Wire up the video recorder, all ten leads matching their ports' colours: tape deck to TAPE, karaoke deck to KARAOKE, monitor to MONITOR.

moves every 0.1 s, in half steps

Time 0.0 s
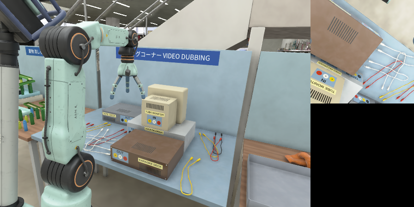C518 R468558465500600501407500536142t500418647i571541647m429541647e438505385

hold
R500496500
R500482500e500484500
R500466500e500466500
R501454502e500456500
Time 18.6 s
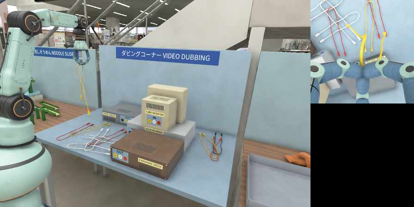C518 R381535558500600501475499597000t500492633i507504634m493504634e353484476

B504518498
B504516499
B503513499
B502510499
B502507499
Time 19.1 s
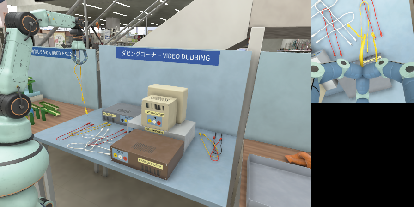C518 R376535562500600501476499597000t500492633i507504634m493504634e347484481

B501505500
hold
hold
hold
hold
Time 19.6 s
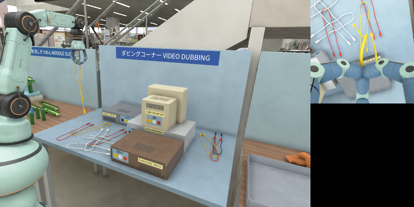C518 R375535562500600501476499597000t500492633i507504634m493504634e346484482

hold
hold
hold
hold
R500500503
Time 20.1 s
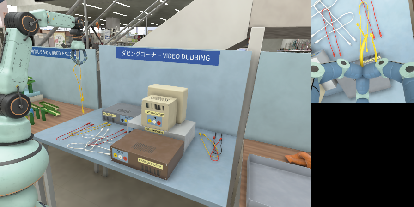C518 R375535563500600501476499597000t500492633i507504634m493504634e346484482

R494506519
R488514541499502498500
R481524566
R477532584
R474534590
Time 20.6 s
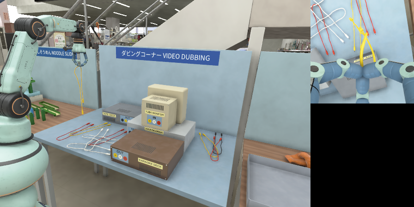C518 R371540578500600500476500597000t500492633i507504634m493504634e348488494

R474532590
R474532590
R474534590
R473538589
R473544584
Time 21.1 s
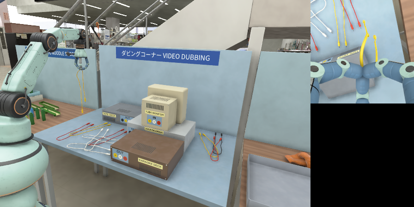C518 R363549603500600500476500597000t500492633i507504634m493505634e349503517

R471558568
R469574550
R473582517
R476590490
R478586469
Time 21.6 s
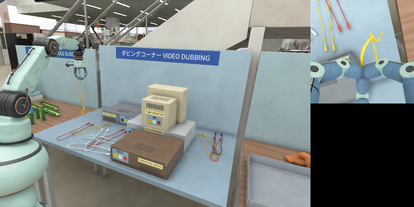C518 R357569610500600500476500597000t500492633i507504634m493505634e346510524

R478586459
R477582455
R476580450
R473580446
R471578444
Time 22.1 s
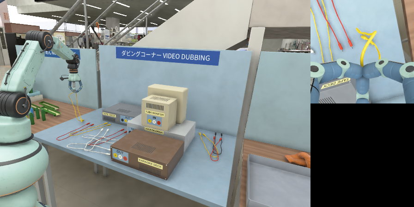C518 R349594596500600500476500597000t500492633i507504634m493505634e344501516

R473576443
R473576443
R470576442
R469574441
R469574441
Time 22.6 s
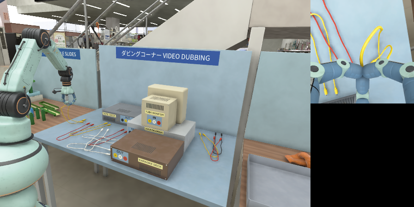C518 R342615580500600500476500597000t500492633i507504634m493504634e342498513

R469572441
R470570438
R468570436
R468568436
R468566436
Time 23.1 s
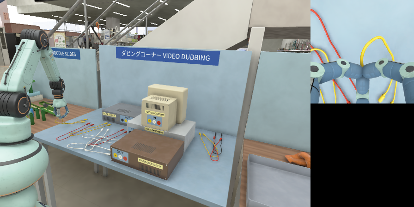C518 R333634563500600500476500597000t500492633i507504634m493504634e338500515

R467566435
R466566433
R467568435
R470566438
R477558452
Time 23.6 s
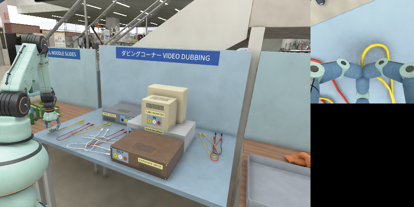C518 R325651548500600500476500597000t500492633i507504634m493505634e333506522

R486544471
R492524486t500503496i495497494m505497494
R498508497t500494499i504502498m496502498
Rt500488500i510506499m490505499
Rt500487500i511506500m489506500
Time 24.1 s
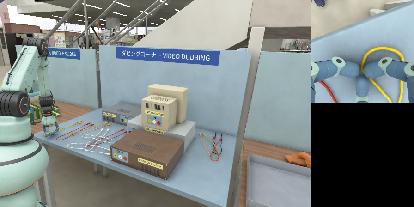C518 R323657544500600500476500597008t500487632i510506632m490506632e331510526

Rt500492500
Ri504502501m496502501
Ri501501500
hold
R505498506t500501500
R509496516
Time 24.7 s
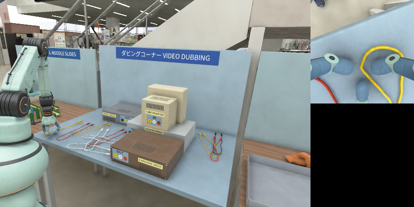C518 R324657545500600500476500597025t500479632i518510632m482510633e331510526

R509488519
R506478515
R504460509
R504448505
R501462502
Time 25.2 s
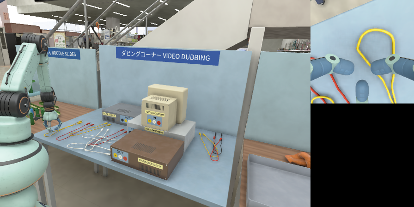C518 R325648548500600500476500597025t500480632i518510632m482510633e333504520

hold
hold
hold
R500472500
R500446500
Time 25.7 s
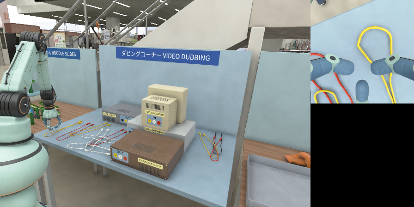C518 R325645548500600500477500597025t500480632i518510632m482510633e334502517

R500458500
hold
hold
hold
hold
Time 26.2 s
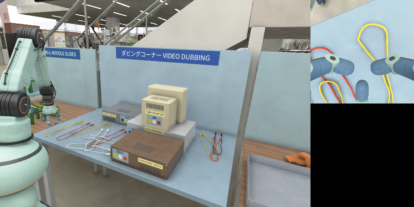C518 R325639548500600500476500597025t500480632i518510632m482510633e334498513

B500498500
B499494500
B498489500
B497484500
B497480500
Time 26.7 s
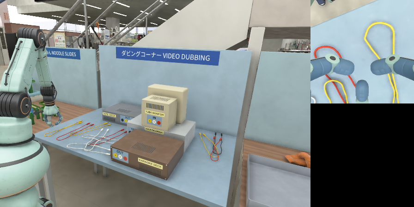C518 R329639545500600500476500597025t500480632i518510632m482510633e338498510

B496477500
B496473500
B495470500
B495467499
B494466499
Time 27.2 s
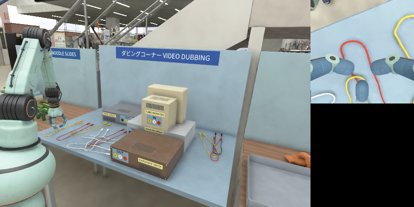C518 R341639537500600500477500597025t500480632i518510632m482510633e350498502

B494464500
B494463500
B494463500
B494463500
B494463500
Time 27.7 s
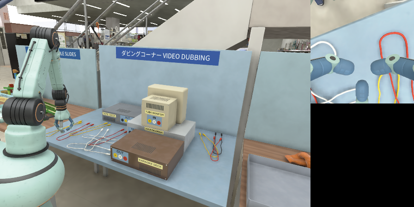C518 R358639525500600500477500597025t500480632i518510632m482510633e367498490

B494464500
B494466500
B494468499
B495471499
B496473500
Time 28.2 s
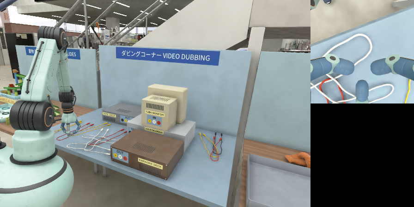C518 R373639514500600500477500597025t500480632i518510632m482510633e382498479

B497477500
B497481500
B497485500
B498490500
B499495500
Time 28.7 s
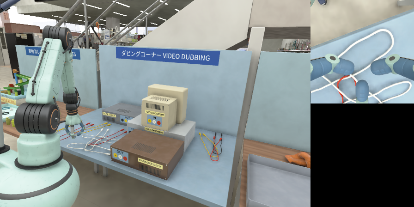C518 R381639508500600500477500597025t500480632i518510632m482510633e390498473

hold
hold
R500500500
hold
hold
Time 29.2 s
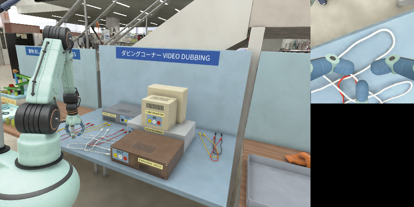C518 R381639508500600500477500597025t500480632i518510632m482510633e390498473

hold
R526502506500502500500
R557506513
R589510520500506500500
R611512523500508500500
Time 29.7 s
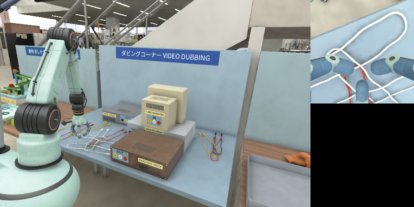C518 R392640511500600500479500598025t500480632i518510632m482510633e396499475

R623512526500510500500
R626512527500512500500
R626514527499512498500
R624512528500510497500
R624514528500510497500
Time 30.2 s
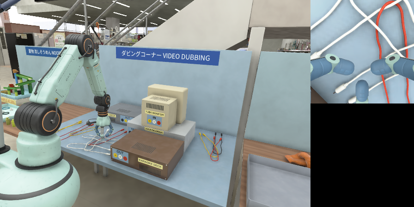C518 R423644518499600500488500599025t500480632i518510632m482510633e414506478

R619518524500508497500
R591528513499506498500
R553536501500504500500
R523526498502502499500
hold
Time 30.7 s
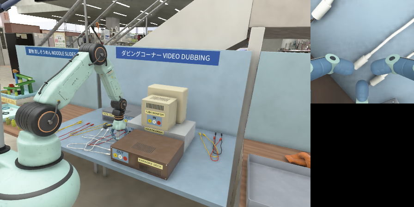C518 R446650521499600500494500600025t500480632i518510632m482510633e426515481

hold
hold
R510500493
R521500487
R525500484
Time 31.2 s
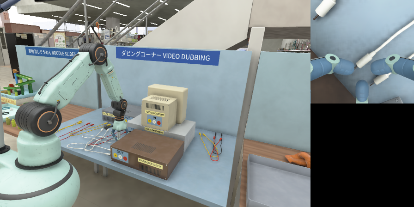C518 R449651520500600500494500600025t500480632i518510632m482510633e427514480

R525500484499500498500
R523500483
R525500480
R535500470
R547500459t500498501
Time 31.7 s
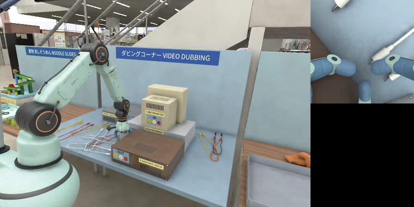C518 R454651516502600499494501600023t500482632i518510632m485514633e429514479

R555500453t500497501m497497500
R553500451t500496501
R550500453t500496501m496496500
R550500453
R553500454t500495501
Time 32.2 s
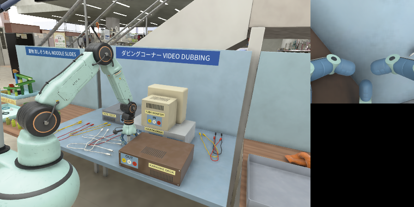C518 R467651505503600499493502600024t500481632i518510632m486514632e436514473

R553500454m494495501
R552498452
R552498452m493495501
R553500454m493494501
R553500454
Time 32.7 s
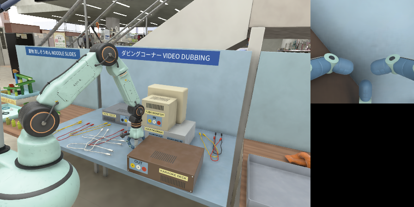C518 R478651495502600498492502600026t500478633i518510632m485514632e443514467

R555500453m493493500
R553498454m492492500
R552498452t500499500
R552498452m492491500
R553500454m492491500
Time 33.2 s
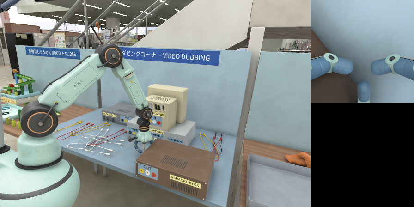C518 R489651485502600498491502600026t500478633i518510632m483512632e449515461

R551500455505506504500t500500501
R544498463m493491500
R535498470t500501500
R523500481
Rt500501499
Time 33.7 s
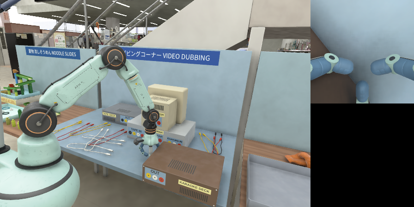C518 R498651477502600498491502600027t500478633i518510632m481511633e454517457

hold
Rm495492499
Rt500501500
Rm497494500
Rm497495500
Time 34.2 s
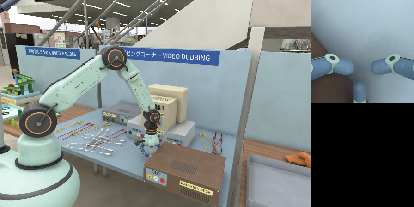C518 R499651477501600498491502600026t500479633i518510632m479508633e454517457

Rm498495500
hold
R507498490m498496499
R514498482m499497499
R526498471m499497499
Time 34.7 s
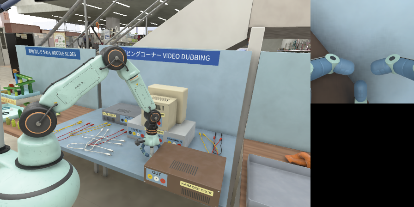C518 R500650476501600499492501600025t500480633i518510632m481508633e455517456

R536500461m498496500
R543500454
R545500453t500498500
R541500455m495493500
R537500458
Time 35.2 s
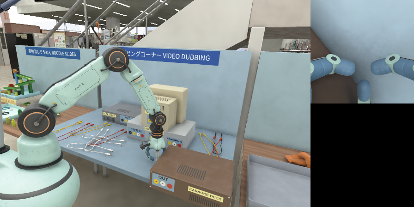C518 R508650467502600498491502600024t500481632i518510632m484512632e459518451

R534500462t500497500m494493500
R534500465m494492500
R529500472t500497501m493492500
R524500475
R522500479m493491500
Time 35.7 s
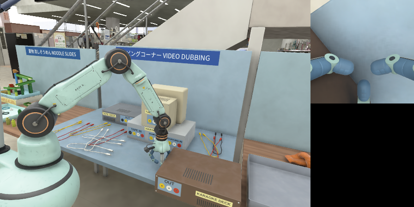C518 R513650461502600498491502600025t500479633i518510632m484512632e461519448

R520500480m492491500
Rt500499500
R513500488
Rm492491499
R509498491t500501500
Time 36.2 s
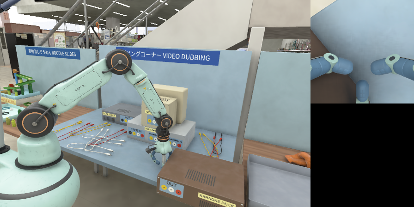C518 R515650459502600498490502600026t500478633i518510632m482510633e462520446

Rm493492500
hold
hold
Rm496495500
hold
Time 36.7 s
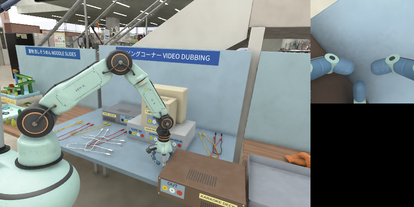C518 R515651459501600498491502600026t500479633i518510632m480507633e463520446

hold
Rm497496500
hold
Rm498497500
Rm499497499
R505498496
R509498491503506500500m499498499
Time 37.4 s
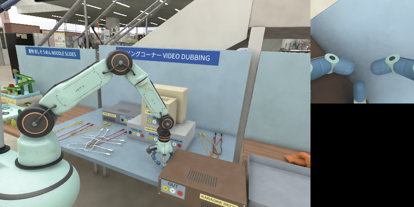C518 R515650459501600499492501600026t500479633i518510632m480507633e463520446

R513498488m499499500
R517500485503508500500m499498500
R517500483
hold
R507500492
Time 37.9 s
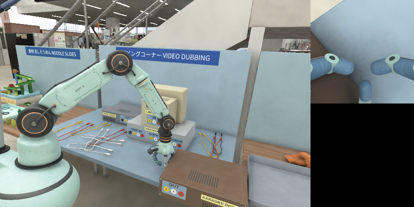C518 R517650457502600499493502600025t500479633i518510632m485513632e463521445

R490500503502506503500m495494501
R474500509502502503500m494493501
R479500508m497497500
Rm501502500
Rm502504500
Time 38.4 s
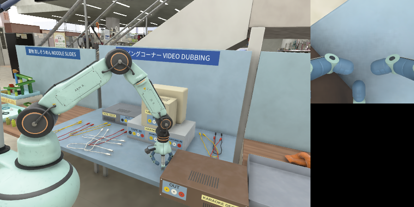C518 R514650458501600499493501600026t500479633i518510632m480507633e462519445

Rm502503500
R495496504t500499500i501501501m500502500
R481484514500498500500
R460472529500494500500i501500500
R434458546500488500500
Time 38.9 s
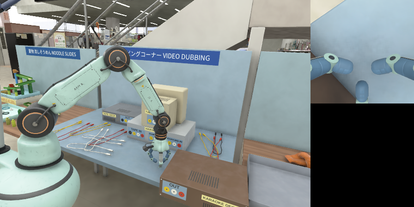C518 R509647461501600500492500600027t500478633i519511633m481511633e459516447

R415454557500484500500
R406462564501482502500
R402474569501480502500
R400486570501480502500
R399494569500478503500
